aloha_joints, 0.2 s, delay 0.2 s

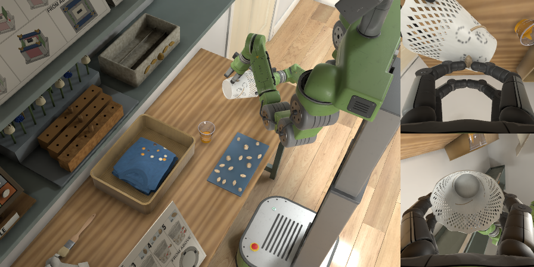R joints 50 -3 22 41 141 -136 -139, 437 -246 161, 57 81 14, -80 51 32, 112, tips 18 -65 147, 18 63 147, -18 63 147, -18 -63 147. L joints -47 17 29 69 30 -119 -14, 500 -183 230, 34 -9 -94, 15 99 -4, 7, tips 18 13 131, 18 -10 132, -18 -6 129, -18 6 129. Torso joints 839. Base. Camera -22 1138 1606, 28 -55 -78, -87 -49 3
[-0.819, 0.293, 0.505, 1.199, 0.515, -2.076, -0.242, 0.06, 0.018, 0.013, 0.131, 0.018, -0.010, 0.132, -0.018, -0.006, 0.129, -0.018, 0.006, 0.129, 0.867, -0.045, 0.380, 0.718, 2.454, -2.371, -2.429, 0.89, 0.018, -0.065, 0.147, 0.018, 0.063, 0.147, -0.018, 0.063, 0.147, -0.018, -0.063, 0.147, 0.839, 0.000, 0.000, 0.000]

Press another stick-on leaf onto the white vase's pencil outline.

[-0.819, 0.293, 0.521, 1.201, 0.530, -2.103, -0.230, 0.00, 0.018, 0.007, 0.128, 0.018, -0.002, 0.127, -0.018, -0.003, 0.127, -0.018, 0.003, 0.127, 0.867, -0.042, 0.378, 0.715, 2.461, -2.375, -2.428, 0.77, 0.018, -0.040, 0.150, 0.019, 0.019, 0.148, -0.017, 0.022, 0.148, -0.017, -0.025, 0.148, 0.839, 0.000, 0.000, 0.000]
